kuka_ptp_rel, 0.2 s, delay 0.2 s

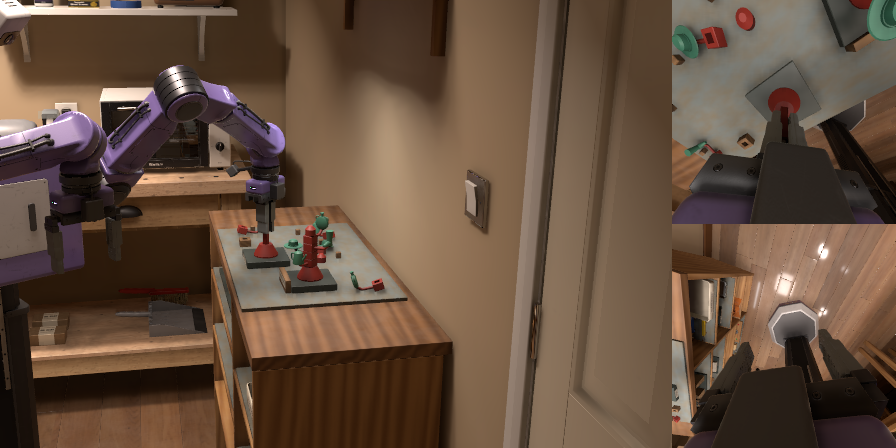R joints 111 14 95 91 68 124 -143, 422 33 214, 0 0 -100, 0 -100 0, 94. L joints 137 12 -85 115 69 -71 -78, 161 618 97, 0 0 -100, 27 -96 0, 11. Torso joints 716. Camera 1725 -575 696, -71 64 -29, 67 74 2

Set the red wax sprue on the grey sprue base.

R: PTP_REL {A1 0.00, A2 0.09, A3 0.02, A4 0.09, A5 0.01, A6 0.00, A7 0.02}
L: PTP_REL {A1 0.03, A2 -0.16, A3 -0.09, A4 0.06, A5 -0.07, A6 -0.10, A7 0.08}
L: GRIP(32.3)
